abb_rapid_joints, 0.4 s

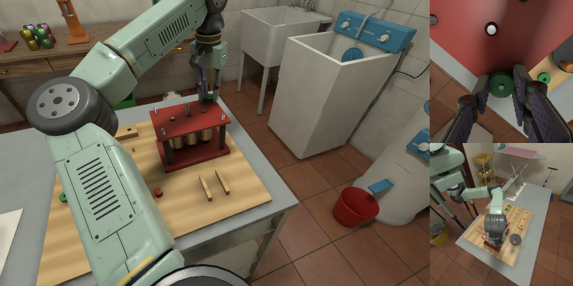R joints -33 107 74 80 75 108 161, 767 -87 168, 0 0 -100, 54 84 0, 27. Torso joints 580. Base. Head -10 45. Camera 236 -14 493, 70 -12 -70, -17 -99 0
MoveAbsJ [-33.2,107.2,74.2,80.1,75.0,108.0,161.2], vmax, fine, tool0;
g_MoveTo 27.0;
Set_torso [580.3];
Set_base [0.0,0.0,0.0];
Set_head [-9.6,44.7];

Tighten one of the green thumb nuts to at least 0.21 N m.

MoveAbsJ [-33.3,107.6,74.5,80.3,74.5,107.6,155.5], vmax, fine, tool0;
g_MoveTo 42.4;
Set_base [-0.1,0.1,0.0];
